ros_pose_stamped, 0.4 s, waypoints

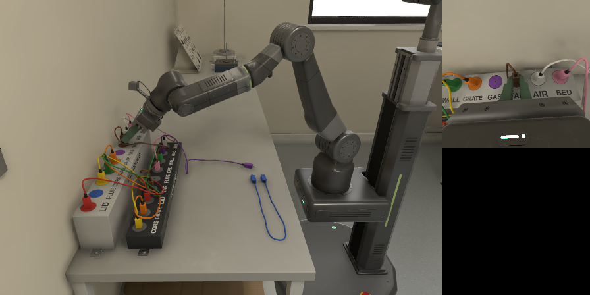R 778 139 126, 70 0 -71, 0 -100 0, 13. Base. Camera 495 1053 567, -1 -89 -46, -100 1 0
pose: {position: {x: 0.7780, y: 0.1390, z: 0.1255}, orientation: {x: -0.925, y: 0.001, z: -0.380, w: 0.002}}
gripper: {position: 0.0127}
base: {forward: 0.0000, left: 0.0000, turn_left: 0.000}

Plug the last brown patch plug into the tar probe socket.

pose: {position: {x: 0.7794, y: 0.1377, z: 0.1110}, orientation: {x: -0.927, y: -0.001, z: -0.374, w: -0.002}}
gripper: {position: 0.0000}
base: {forward: 0.0001, left: -0.0001, turn_left: 0.000}
